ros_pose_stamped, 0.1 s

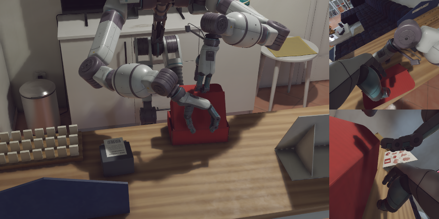R 863 13 888, 22 13 -97, 17 97 17, 55, tips 21 20 153, 30 95 155, 6 96 154. L 732 23 1022, -34 -15 -93, -94 8 33, 38, tips 21 -29 153, 30 -87 154, 6 -87 155. Base. Camera 2258 -397 1902, -83 15 -54, 18 98 0
right_pose: {position: {x: 0.8633, y: 0.0127, z: 0.8879}, orientation: {x: 0.093, y: 0.987, z: 0.075, w: 0.103}}
right_gripper: {position: 0.0547}
right_thumb: {thumb_x: 0.0214, thumb_y: 0.0204, thumb_z: 0.1533}
right_index: {index_x: 0.0297, index_y: 0.0953, index_z: 0.1545}
right_middle: {middle_x: 0.0057, middle_y: 0.0956, middle_z: 0.1544}
left_pose: {position: {x: 0.7318, y: 0.0227, z: 1.0224}, orientation: {x: 0.674, y: -0.714, z: -0.064, w: 0.180}}
left_gripper: {position: 0.0376}
left_thumb: {thumb_x: 0.0212, thumb_y: -0.0287, thumb_z: 0.1533}
left_index: {index_x: 0.0297, index_y: -0.0866, index_z: 0.1544}
left_middle: {middle_x: 0.0057, middle_y: -0.0869, middle_z: 0.1545}
base: {forward: 0.0000, left: 0.0000, turn_left: 0.000}

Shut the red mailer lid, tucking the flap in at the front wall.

right_pose: {position: {x: 0.8608, y: 0.0133, z: 0.8833}, orientation: {x: 0.092, y: 0.987, z: 0.075, w: 0.104}}
right_thumb: {thumb_x: 0.0214, thumb_y: 0.0199, thumb_z: 0.1532}
right_index: {index_x: 0.0297, index_y: 0.0959, index_z: 0.1550}
right_middle: {middle_x: 0.0057, middle_y: 0.0962, middle_z: 0.1549}
left_pose: {position: {x: 0.7318, y: 0.0228, z: 1.0224}, orientation: {x: 0.674, y: -0.714, z: -0.064, w: 0.179}}
left_gripper: {position: 0.0374}
left_thumb: {thumb_x: 0.0210, thumb_y: -0.0290, thumb_z: 0.1529}
left_index: {index_x: 0.0297, index_y: -0.0868, index_z: 0.1544}
left_middle: {middle_x: 0.0057, middle_y: -0.0872, middle_z: 0.1548}
base: {forward: -0.0001, left: 0.0000, turn_left: 0.000}
